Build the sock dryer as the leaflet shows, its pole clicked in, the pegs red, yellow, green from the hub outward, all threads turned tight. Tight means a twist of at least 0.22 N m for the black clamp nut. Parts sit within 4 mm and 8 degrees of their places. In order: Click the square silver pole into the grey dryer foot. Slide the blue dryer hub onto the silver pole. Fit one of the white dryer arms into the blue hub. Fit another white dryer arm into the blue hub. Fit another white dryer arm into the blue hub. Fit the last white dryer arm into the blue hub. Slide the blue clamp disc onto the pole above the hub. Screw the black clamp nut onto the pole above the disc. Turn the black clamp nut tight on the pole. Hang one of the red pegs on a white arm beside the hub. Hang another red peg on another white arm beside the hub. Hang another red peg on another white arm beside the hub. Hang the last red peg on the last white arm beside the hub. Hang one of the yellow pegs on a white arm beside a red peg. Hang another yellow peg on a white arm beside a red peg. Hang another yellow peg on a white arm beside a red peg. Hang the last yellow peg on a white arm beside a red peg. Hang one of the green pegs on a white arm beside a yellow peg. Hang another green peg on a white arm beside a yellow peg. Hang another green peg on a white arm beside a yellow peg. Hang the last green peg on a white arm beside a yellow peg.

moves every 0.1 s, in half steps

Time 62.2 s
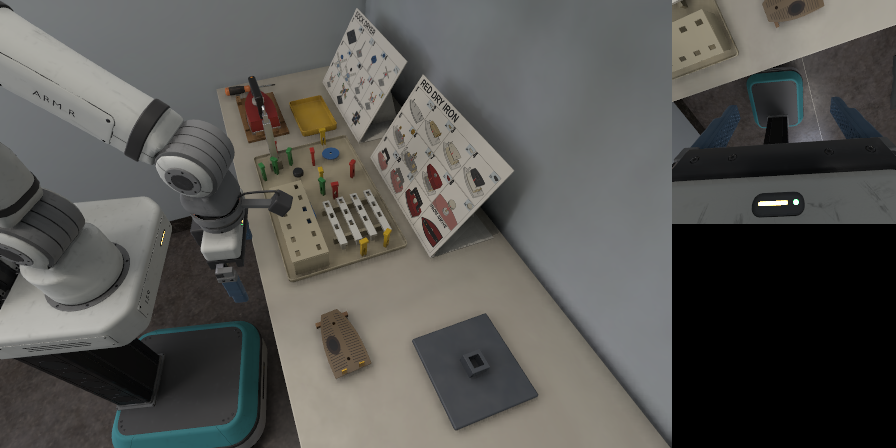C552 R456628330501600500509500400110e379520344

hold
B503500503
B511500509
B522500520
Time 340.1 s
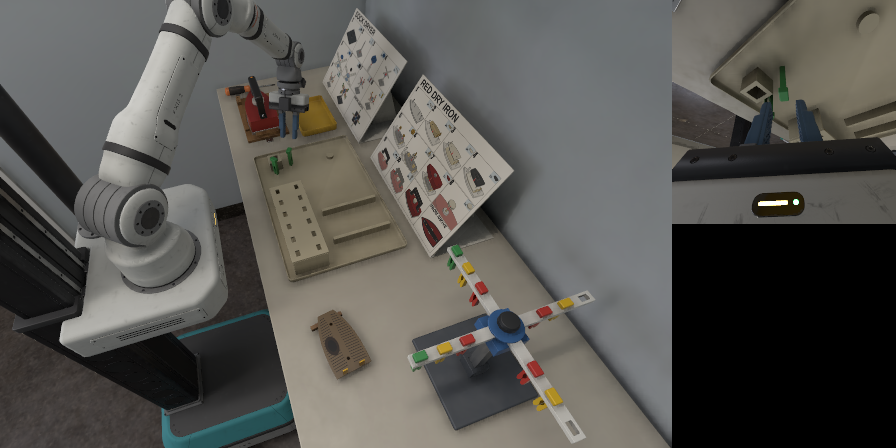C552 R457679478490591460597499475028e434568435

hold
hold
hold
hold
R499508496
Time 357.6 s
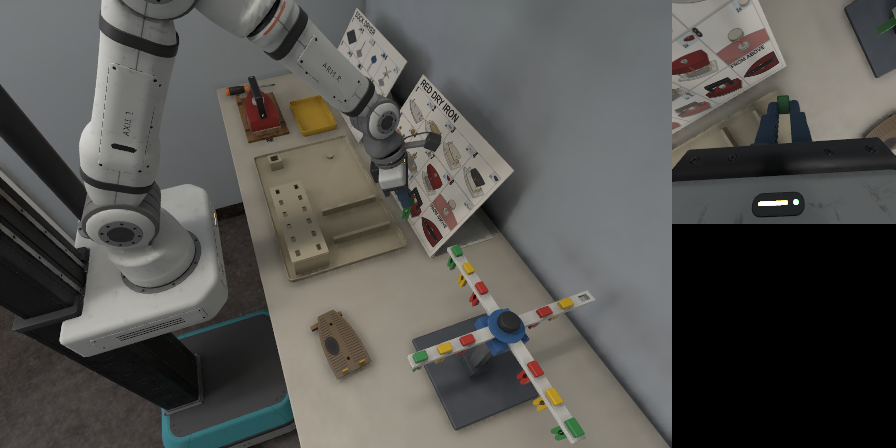C552 R536650382536593497490501400013e448532368

R595462414499482497500
R595464412501482498500
R597464413501482498500
R597464415499482497500
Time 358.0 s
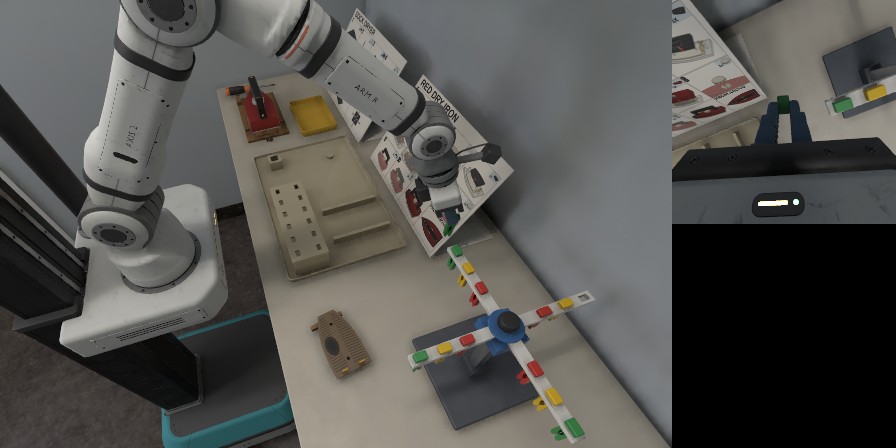C552 R555642363537593502503501400013e455535359

R598462417499482497500
R599464415499482497500
R599464413501482496500
R597464415501482496500
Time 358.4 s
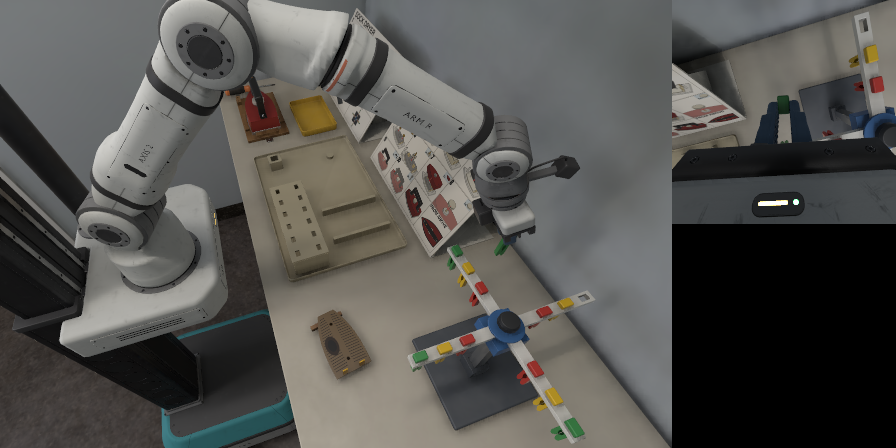C552 R575635345537592507516501401013e466543350

R597462415499484496500
R597464415499484496500
R596472417499484496500
R590482423499484496500
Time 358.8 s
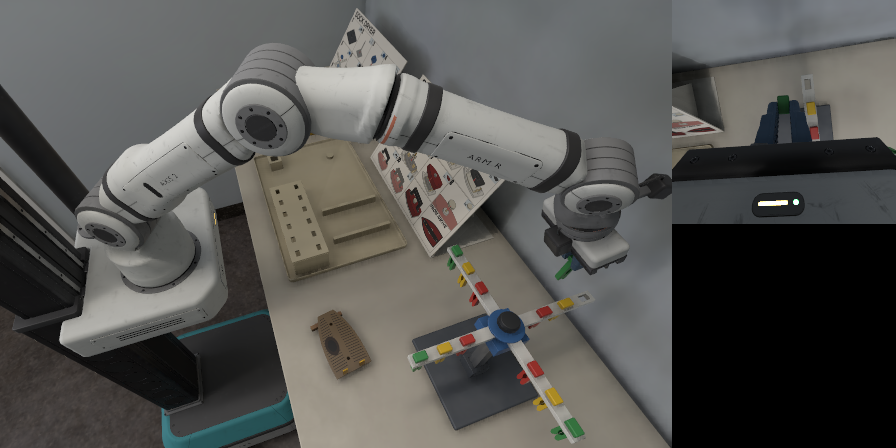C552 R594628327538592511527500404013e479559340

R565498446499488496500
R538512471
R515510488
R505504498501500498500
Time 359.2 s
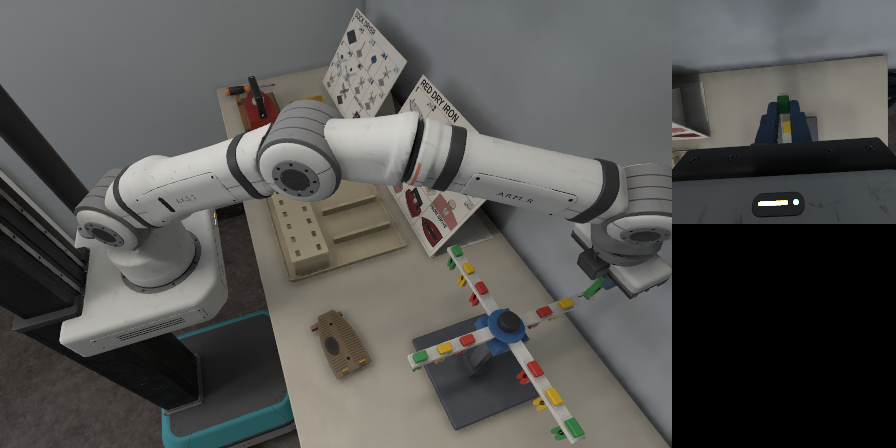C552 R601630321539591512531500405013e487573335

R500500500
hold
R500500500
R501508503
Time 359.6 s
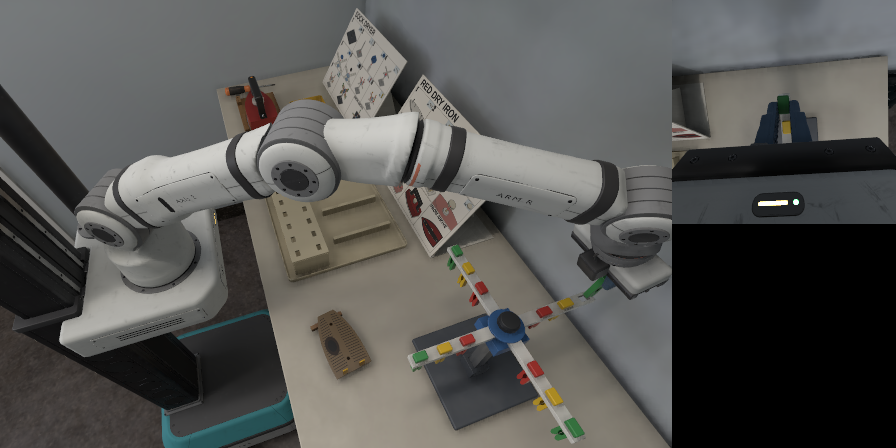C552 R601630321539591513531500405013e487573335

R501518503503498499500
R501522503
R500520500
R500512500
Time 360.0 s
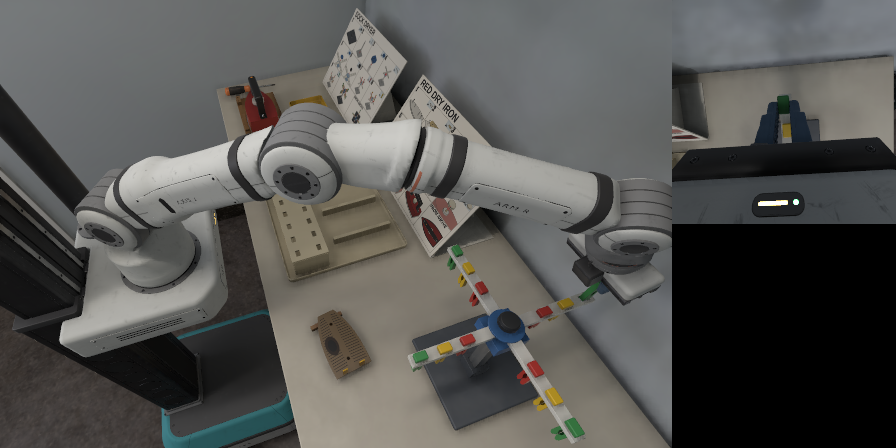C552 R601634322539591514532501405013e488574335

hold
hold
hold
R502512501
R500526500
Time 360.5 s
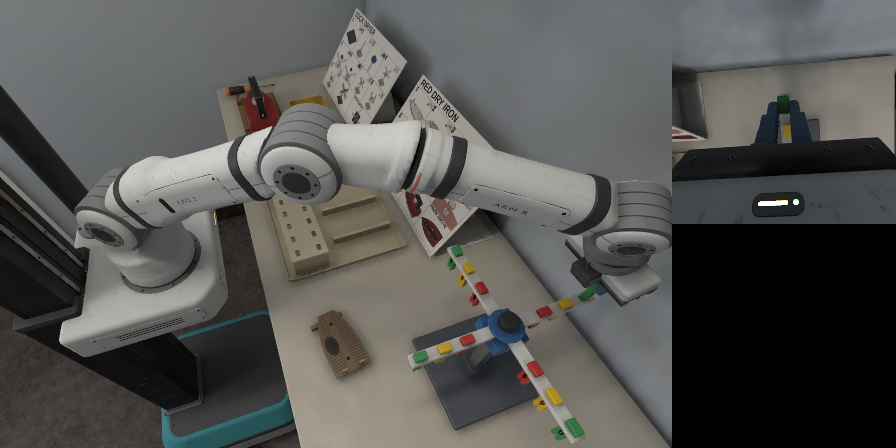C552 R601635322539591514532501405013e488574335

R502544501
R500548500
R500542500
R500530500
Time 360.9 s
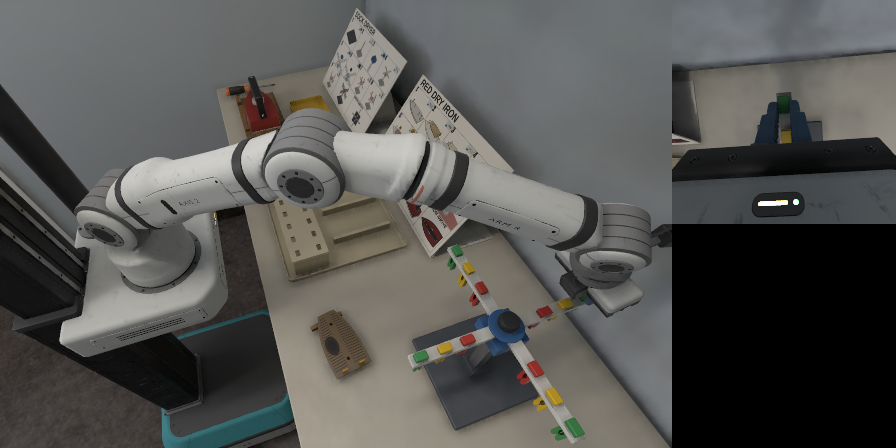C552 R601644322539591514532501405013e488576335

R500514500
hold
hold
R500500500500500500510
R500500500500500500509
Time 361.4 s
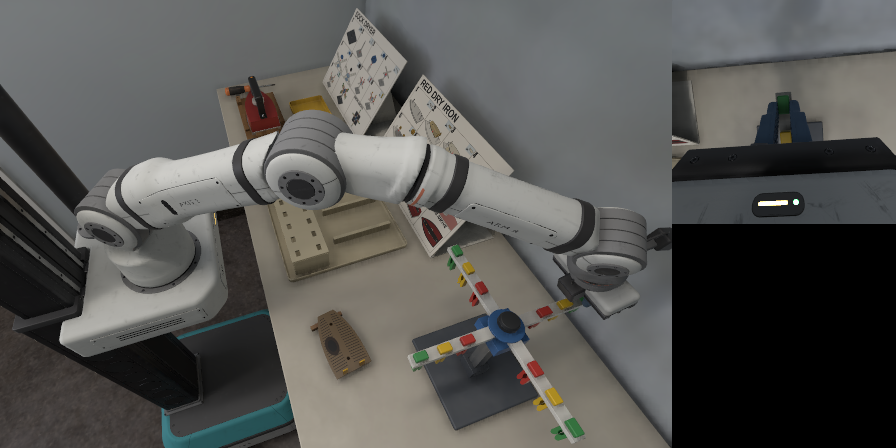C552 R601646322539591514532501405013e489576335

hold
R500498500
hold
hold
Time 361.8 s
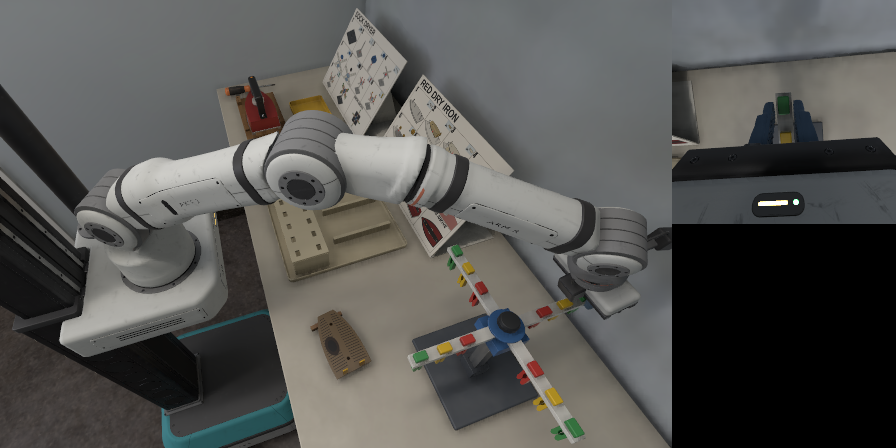C552 R601646322539591514532501405022e489576335

hold
R500482500
R498464499
R490450499499502502500
R477446494499502504538
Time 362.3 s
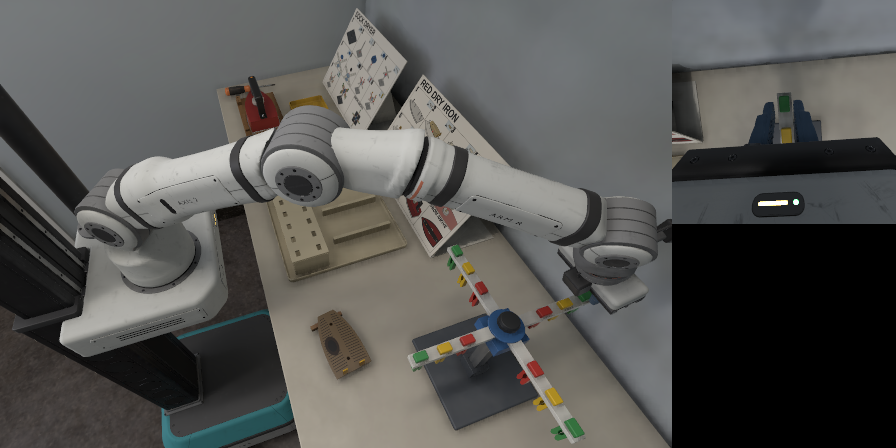C552 R600640322539591514531501405022e488574335

R448436486498506506500
R417428478499510510500
R397420473498512512500
R391420471497512514500
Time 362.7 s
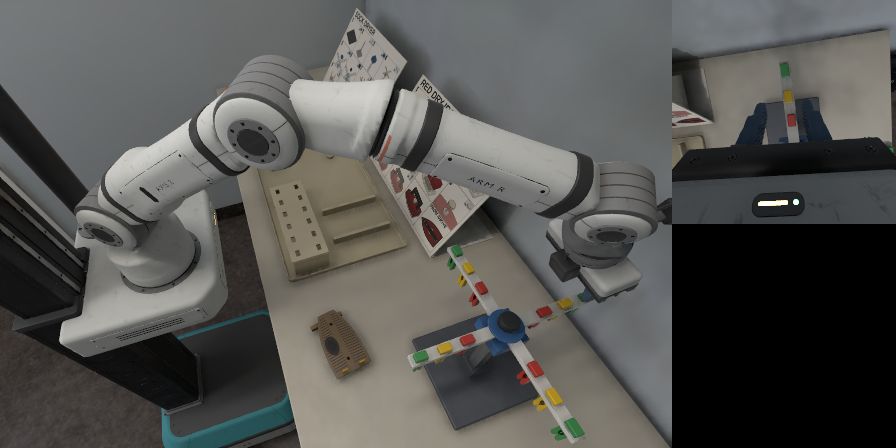C552 R588628319536593511527501404042e477557335

R391420471497512516500
R389420473497512516500
R387420472497512516500
R390420471497512514500
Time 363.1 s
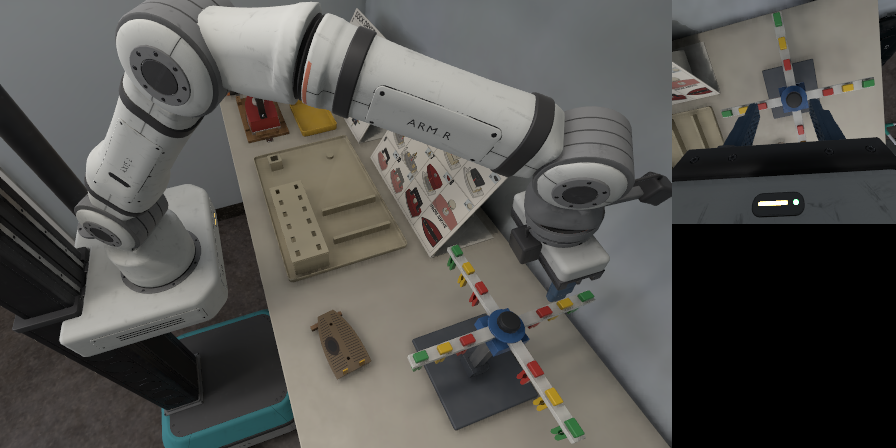C552 R566612314527596507518502402060e460540337

R393422472495514513500
R401428475495512513500
R424444481496508511500
R452464486497506508500
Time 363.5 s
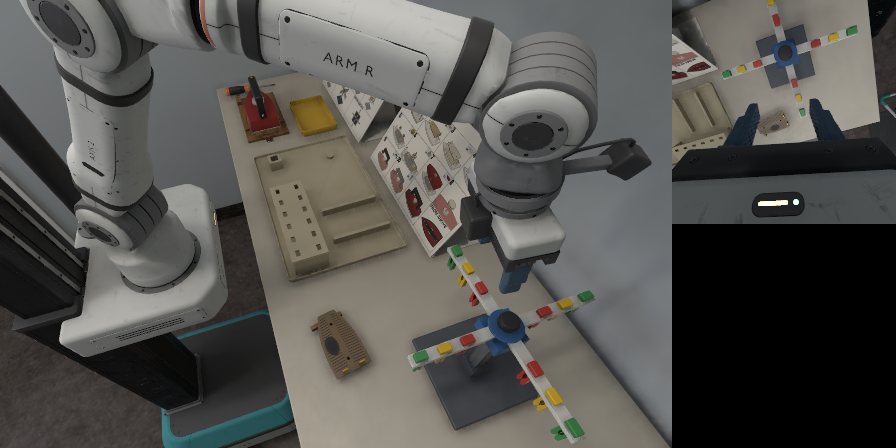C552 R543595309519598502509500400060e445531339

R479484493
hold
hold
R500500500
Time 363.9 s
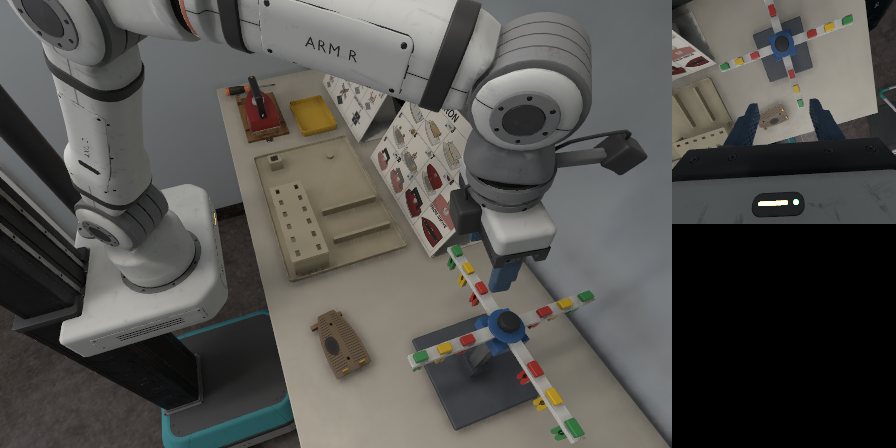C552 R541593308518598501508500400060e443530339

hold
hold
hold
hold
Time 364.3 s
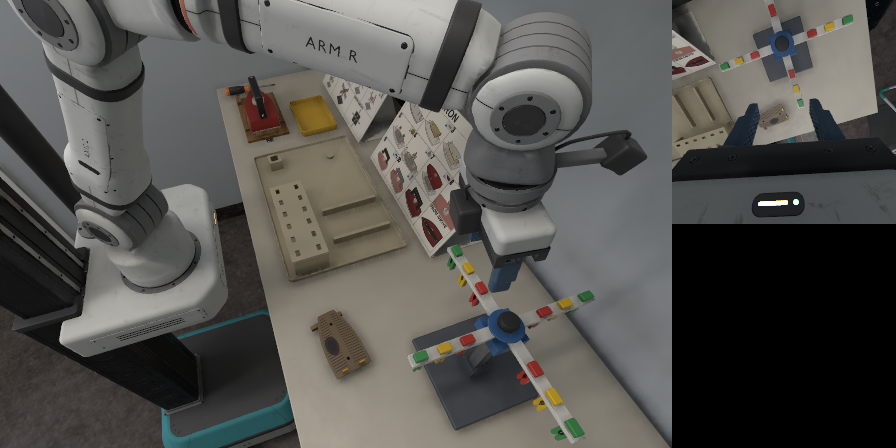C552 R541593308518598501508500400060e443530339

hold
hold
hold
hold
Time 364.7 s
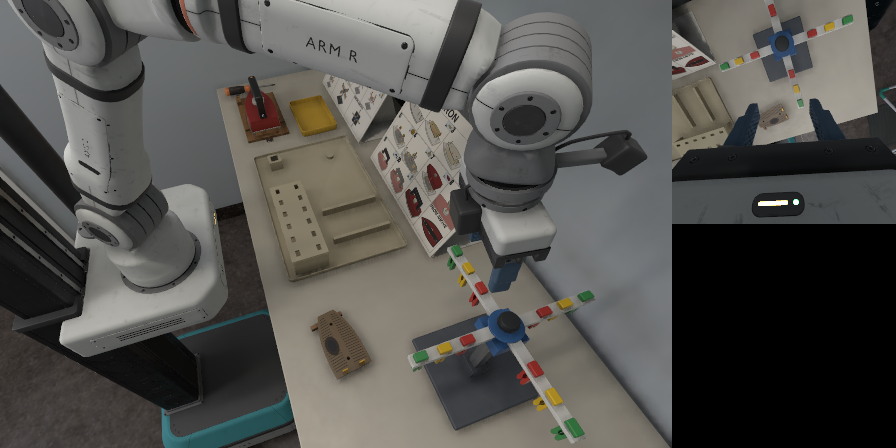C552 R541593308518598501508500400060e443530339

done
